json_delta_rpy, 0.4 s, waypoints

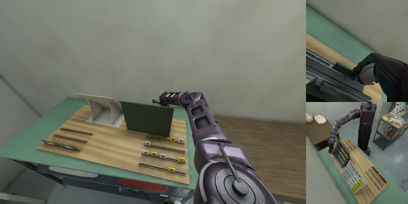R 541 -461 88, -16 27 -95, 52 -79 -31, 0, tips 12 32 105, 20 43 106, 5 46 105, -9 36 47, -18 35 43. Base. Camera 121 -55 682, 63 -46 -63, -59 -81 0

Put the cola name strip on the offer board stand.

{"arm": {"position": {"x": -3.2, "y": 2.4, "z": -2.0}, "thumb": {"thumb_x": 3.0, "thumb_y": 12.7, "thumb_z": -4.2}, "index": {"index_x": -1.2, "index_y": -2.4, "index_z": -1.5}, "middle": {"middle_x": -0.2, "middle_y": -3.7, "middle_z": -1.7}, "ring": {"ring_x": -0.2, "ring_y": 0.2, "ring_z": -0.3}, "little": {"little_x": 0.6, "little_y": -1.0, "little_z": 0.8}}, "base": {"forward": -0.1, "left": -0.1, "turn_left": 0.0}}
